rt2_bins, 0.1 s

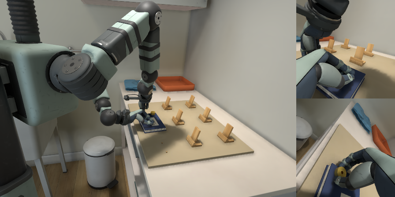R 464 -146 46, 1 0 -100, 85 52 0, 19, tips 13 23 105, 20 54 106, 5 54 106, -8 34 55. L 398 -243 56, 34 -82 -46, -94 -26 -23, 0, tips 11 -34 104, 18 -40 105, 3 -41 105, -9 -39 100. Base. Camera -233 -599 472, 79 48 -38, 53 -85 4

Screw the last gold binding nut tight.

0 128 128 128 128 128 113 246 127 125 129 128 129 129 128 129 128 128 128 128 128 128 128 128 128 128 255 128 128 128 128 128 128 128 128 128 128 128 128 128 128 128
